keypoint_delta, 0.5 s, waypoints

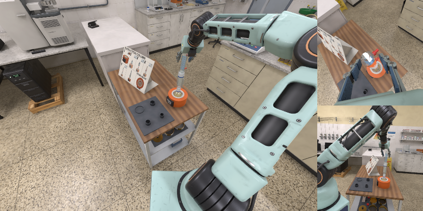R 159 375 696, -4 81 58, 100 1 4, 63. Camera 765, 0 76 65, 100 0 0

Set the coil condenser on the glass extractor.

R503431434479499499524499501
